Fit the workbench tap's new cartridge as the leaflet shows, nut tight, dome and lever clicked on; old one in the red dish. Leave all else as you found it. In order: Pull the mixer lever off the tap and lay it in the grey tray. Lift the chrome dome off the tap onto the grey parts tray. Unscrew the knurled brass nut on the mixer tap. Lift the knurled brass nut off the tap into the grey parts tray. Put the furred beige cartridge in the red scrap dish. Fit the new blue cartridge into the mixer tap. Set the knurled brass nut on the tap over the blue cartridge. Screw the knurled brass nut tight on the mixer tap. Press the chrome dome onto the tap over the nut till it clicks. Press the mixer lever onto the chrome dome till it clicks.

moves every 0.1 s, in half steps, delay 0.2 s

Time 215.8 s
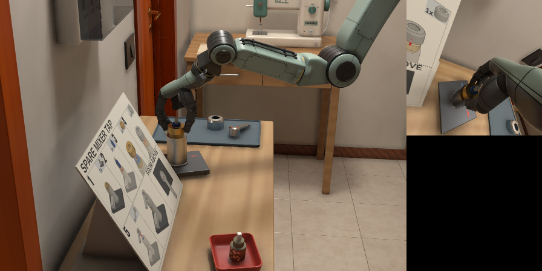C524 R481666637500600499413500548041t519526648i530586650m508586649r486551567e591627651

R498498500502576498500
R498500500502574498500t504515498
R498498500500570498500
R498498500500568498500
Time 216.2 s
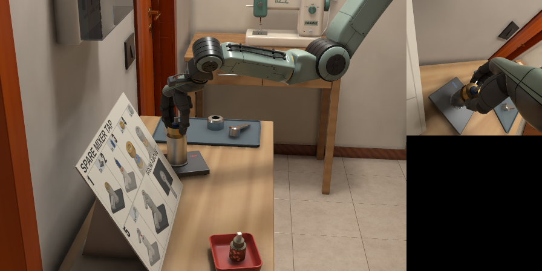C524 R481666637499600500452500588041t519526648i530586650m508586649r486551567e582620643

R498500500500556498500
R498498500500542498500
R498498500500524498500
hold
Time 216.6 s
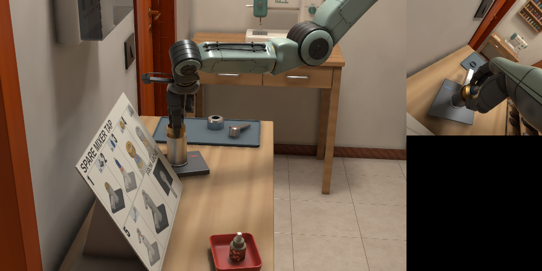C524 R481666636499600500493500600041t520526649i530586650m508586649r486551567e568608637

hold
R500500500500494498500t503512498i499494499m500495499
R500500500500488498500t501505500i500498500m500498500
R500500500500486500500t499500500i500501500m500501500
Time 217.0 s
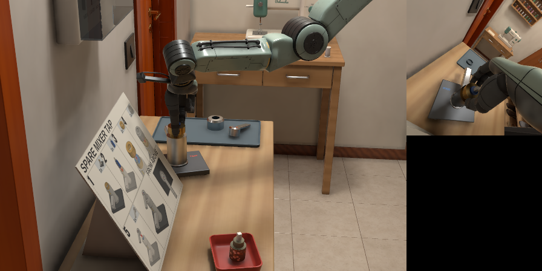C524 R481666636500600500503500600041t520526649i530586650m508586649r486551567e565604636

R498500500500484500500t499500500
R498502500500466500500t499499500i500501500m500501500
R500502500500446500500m500501500
R502500502502434500500t500497500i500502500m500502500
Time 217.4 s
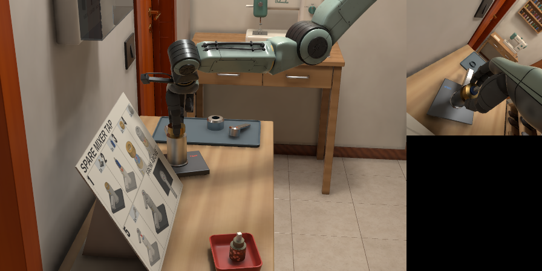C524 R481666636500600500490500599045t520524649i530588650m508588649r486551567e568607637

R502500502502428500500m500503500
R502502500500424500500
R502502500498424502500m500501500r500499504
R500500502498428502500i500501500r500497507
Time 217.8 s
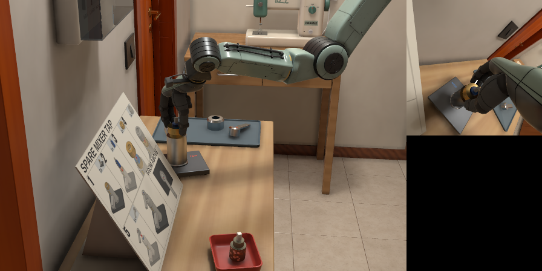C524 R481666637501600501442500581049t520522649i530590650m508590650r486551567e580619643

R500500502500430502500r500497508
R500500500500432502500r500499507
R502502500498434500500r500500505
R500502500498436500500r500500504
